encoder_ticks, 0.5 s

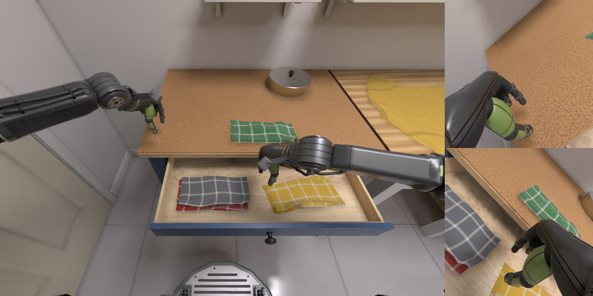R joints 71 54 -89 125 -136 63 -115, 422 -133 801, -7 6 -100, 95 30 -5, 29, tips 13 6 125, 21 56 125, 7 44 74, -10 40 66, -22 39 60. L joints 90 52 -97 97 64 -51 49, 579 220 875, 2 -9 -100, -99 14 -4, 29, tips 13 -6 124, 21 -56 126, 7 -44 74, -10 -40 66, -22 -39 60. Torso joints 343. Base. Head 0 50. Camera 99 3 1307, 64 0 -77, 0 -100 0
2851,2661,1034,3471,500,2763,735,29,13,6,125,21,56,125,7,44,74,-10,40,66,-22,39,60,3073,2638,947,3150,2779,1467,2605,29,13,-6,124,21,-56,126,7,-44,74,-10,-40,66,-22,-39,60,343,0,0,2048,2049,2617

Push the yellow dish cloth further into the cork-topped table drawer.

2852,2656,1035,3471,499,2767,738,30,13,5,124,21,55,125,7,44,75,-10,40,66,-21,39,59,3072,2641,947,3149,2781,1469,2601,30,12,-5,124,21,-56,126,7,-44,75,-10,-40,66,-21,-39,60,343,-3,-136,2050,2049,2617
